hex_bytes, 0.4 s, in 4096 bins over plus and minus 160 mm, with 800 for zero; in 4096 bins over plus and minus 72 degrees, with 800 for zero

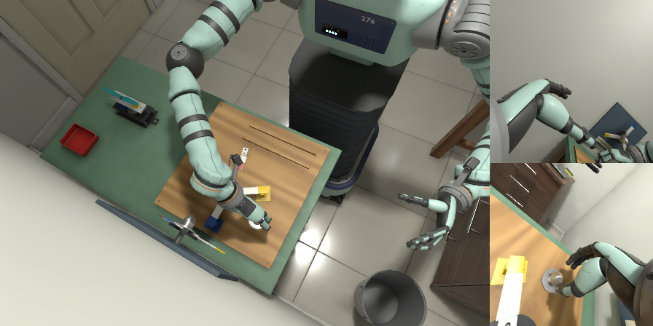R -64 815 180, 0 100 1, 77 0 -64, 38, tips 13 14 105, 20 64 106, 5 65 105. L 260 689 139, -99 -12 1, -1 12 99, 81, tips 13 10 103, 18 -89 104, 3 -89 105. Base. Camera 867, -11 92 37, 99 11 0

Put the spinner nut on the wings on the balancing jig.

80780B93F7F27F78028F17FF81C8008007FD8018007FA800800800800800800800000800800800800800800800800800800800800
